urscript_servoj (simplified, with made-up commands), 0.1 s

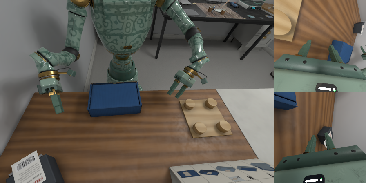R joints 24 22 17 107 58 -88 -81, 584 -414 939, 81 5 -58, 58 12 81, 30. L joints 62 33 -55 81 97 -69 49, 616 119 887, 31 -59 -74, -13 -80 59, 60. Torso joints 300. Base. Camera 904 -238 1395, -56 27 -79, 33 94 8
right: servoj([0.4138, 0.3899, 0.3020, 1.8671, 1.0147, -1.5355, -1.4173])
right: rq_move(185)
left: servoj([1.0772, 0.5770, -0.9557, 1.4056, 1.6946, -1.2026, 0.8518])
left: rq_move(115)
set_torso([0.300])
set_base([0.000, 0.000, 0.0000])

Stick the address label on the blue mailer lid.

right: servoj([0.4226, 0.3783, 0.3440, 1.6602, 0.8350, -1.1405, -1.6633])
left: servoj([1.0759, 0.5755, -0.9557, 1.4019, 1.6948, -1.2015, 0.8482])
set_torso([0.301])
set_base([0.000, 0.000, 0.0005])
